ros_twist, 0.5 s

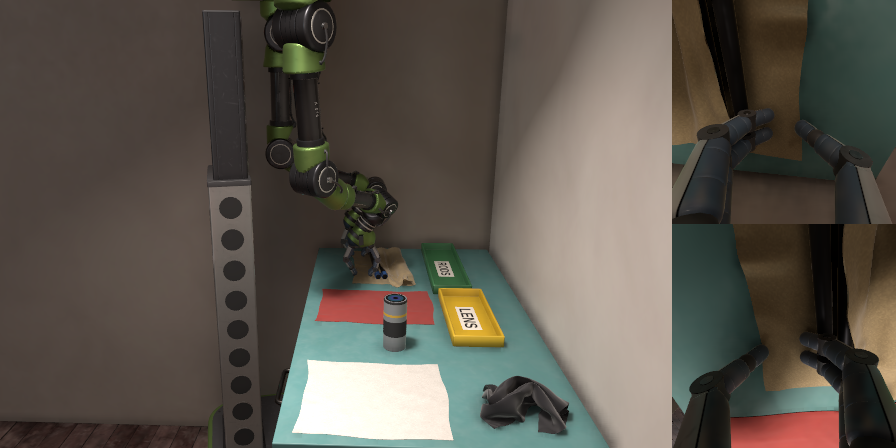R 290 8 818, 4 -1 -100, 97 -25 4, 34, tips 0 -26 145, 12 25 147, -12 25 146. L 318 189 820, 5 -1 -100, -97 25 -5, 23, tips 0 20 145, 12 -19 146, -12 -20 146. Base. Camera -136 -1674 1491, 19 94 -28, 98 -20 -1

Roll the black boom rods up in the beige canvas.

right_twist: {linear: {x: 0.000, y: 0.000, z: 0.000}, angular: {x: 0.00, y: 0.00, z: 0.00}}
right_gripper: {position: 0.039}
right_thumb: {thumb_x: 0.000, thumb_y: -0.003, thumb_z: 0.000}
right_index: {index_x: 0.000, index_y: 0.000, index_z: 0.000}
right_middle: {middle_x: 0.000, middle_y: 0.000, middle_z: 0.000}
left_twist: {linear: {x: -0.001, y: 0.000, z: -0.005}, angular: {x: 0.00, y: 0.01, z: 0.00}}
left_gripper: {position: 0.023}
left_thumb: {thumb_x: 0.000, thumb_y: 0.000, thumb_z: 0.000}
left_index: {index_x: 0.000, index_y: 0.000, index_z: 0.000}
left_middle: {middle_x: 0.000, middle_y: 0.000, middle_z: 0.000}
cmd_vel: {linear: {x: 0.000, y: 0.000}, angular: {z: 0.000}}
